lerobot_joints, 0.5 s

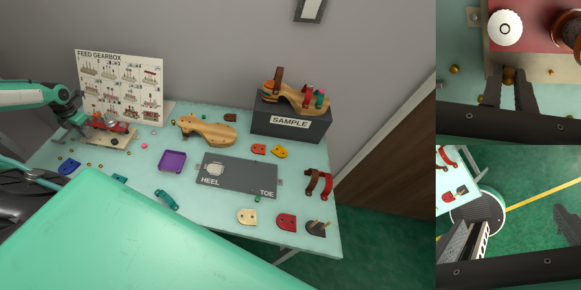R joints 147 61 -120 97 -62 108 -146, 493 -419 520, 0 1 -100, 0 -100 -1, 110. L joints 40 95 -76 79 102 -56 -13, 349 765 43, 0 1 -100, 11 -99 0, 16. Torso joints 676. Base. Head 27 52. Camera 116 26 661, 55 29 -79, 46 -89 0
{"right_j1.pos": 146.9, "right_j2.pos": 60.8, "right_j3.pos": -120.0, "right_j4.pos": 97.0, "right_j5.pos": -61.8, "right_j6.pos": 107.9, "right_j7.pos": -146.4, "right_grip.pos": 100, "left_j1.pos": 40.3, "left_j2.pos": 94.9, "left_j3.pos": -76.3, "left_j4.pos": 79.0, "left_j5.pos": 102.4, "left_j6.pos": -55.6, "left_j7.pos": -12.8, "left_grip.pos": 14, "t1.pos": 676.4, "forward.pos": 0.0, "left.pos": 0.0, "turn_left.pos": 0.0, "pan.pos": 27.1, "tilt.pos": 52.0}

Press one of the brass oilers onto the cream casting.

{"right_j1.pos": 147.0, "right_j2.pos": 60.4, "right_j3.pos": -119.9, "right_j4.pos": 96.6, "right_j5.pos": -61.5, "right_j6.pos": 108.2, "right_j7.pos": -146.4, "right_grip.pos": 100, "left_j1.pos": 40.0, "left_j2.pos": 95.1, "left_j3.pos": -76.5, "left_j4.pos": 79.8, "left_j5.pos": 102.2, "left_j6.pos": -55.2, "left_j7.pos": -12.5, "left_grip.pos": 0, "t1.pos": 674.1, "forward.pos": 0.0, "left.pos": 0.0, "turn_left.pos": 0.0, "pan.pos": 27.0, "tilt.pos": 52.0}
